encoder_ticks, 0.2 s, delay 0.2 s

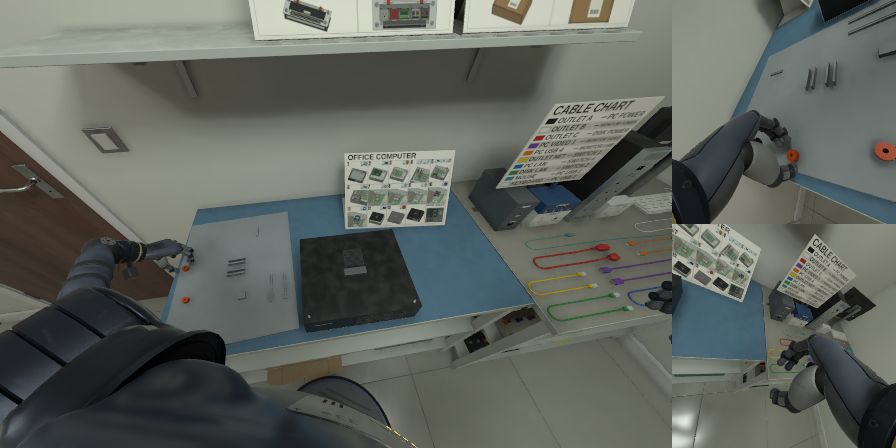R joints 3 58 29 129 64 -99 20, 411 -409 372, 0 0 -100, 100 0 0, 36, tips 15 21 124, 24 72 125, 6 72 125, -10 40 66, -21 39 59. L joints -15 48 37 53 86 -69 -83, 296 675 37, 1 0 -100, -94 33 -1, 31, tips 15 -24 125, 24 -70 126, 6 -70 125, -10 -40 66, -21 -39 60. Torso joints 820. Base. Camera 122 28 727, 60 24 -76, 37 -93 0
2081,2711,2382,3513,2781,918,2270,36,15,21,124,24,72,125,6,72,125,-10,40,66,-21,39,59,1875,2592,2471,2648,3029,1262,1105,31,15,-24,125,24,-70,126,6,-70,125,-10,-40,66,-21,-39,60,820,0,0,2048

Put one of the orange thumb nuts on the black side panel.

2081,2711,2383,3513,2781,918,2270,36,15,21,124,24,72,125,6,73,126,-10,40,65,-21,39,59,1902,2587,2455,2609,3025,1271,1075,31,15,-25,125,24,-70,126,6,-70,125,-11,-40,66,-21,-39,60,820,0,0,2048
